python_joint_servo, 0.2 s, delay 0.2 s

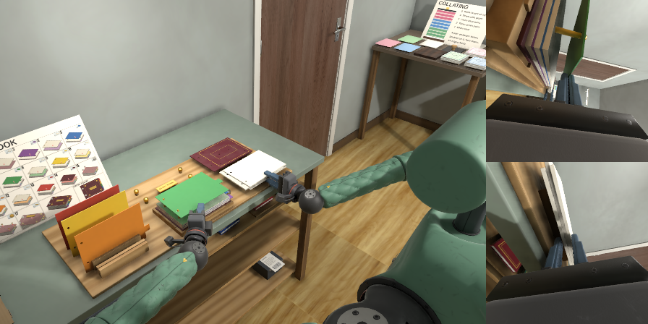R joints 55 62 -84 121 -35 -62 15, 780 -296 837, 100 0 0, 0 0 100, 19. L joints 73 49 -98 117 -47 -29 29, 774 32 882, 70 -71 1, 0 0 100, 1. Torso joints 582. Base. Camera -32 616 1733, 60 -57 -56, -70 -72 -1
right.servo_j([0.954, 1.086, -1.466, 2.118, -0.609, -1.087, 0.257])
right.gripper.move(0.019)
left.servo_j([1.268, 0.857, -1.710, 2.047, -0.812, -0.509, 0.504])
left.gripper.move(0.001)
torso.move(0.582)
base.move(0.000, 0.000, 0.000)

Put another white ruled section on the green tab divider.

right.servo_j([0.950, 1.108, -1.485, 2.160, -0.621, -1.114, 0.260])
right.gripper.move(0.018)
left.gripper.move(0.000)
